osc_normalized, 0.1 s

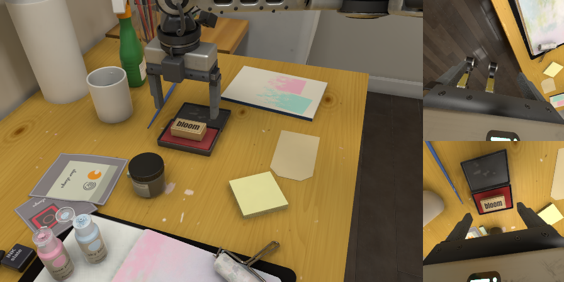R 408 -604 85, 0 0 -100, -71 70 0, 99. L 398 -69 237, 0 0 -100, 0 -100 0, 110. Camera 587 -96 473, -30 -68 -66, -90 43 -3

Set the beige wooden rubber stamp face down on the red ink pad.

[0.000, -0.001, 0.085, 0.000, 0.000, 0.000, -0.99, 0.000, 0.000, 0.000, 0.000, 0.000, 0.000, -1.00]
